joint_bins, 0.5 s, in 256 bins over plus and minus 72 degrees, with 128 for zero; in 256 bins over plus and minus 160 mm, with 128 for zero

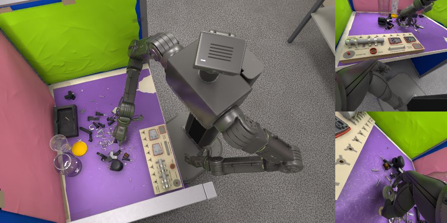R joints -4 41 -40 112 13 -46 11, 371 -163 23, 9 -13 -99, 79 61 -1, 20, tips 14 17 90, 14 62 91, 5 38 54, -8 35 48, -18 35 44. L joints -48 41 -17 126 45 -42 19, 120 127 41, -48 -49 -73, -88 30 38, 81, tips 13 10 103, 18 -89 104, 3 -90 105, -11 -90 102, -24 -88 86. Torso joints 806. Base. Camera 457 249 1385, -25 -26 -93, -79 61 4

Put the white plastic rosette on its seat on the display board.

128 128 128 128 128 127 128 15 128 128 128 128 128 128 128 128 128 128 128 128 128 128 128 128 128 128 128 128 128 128 255 128 128 128 128 128 128 128 128 128 128 128 128 128 128 128 128 128 128 128
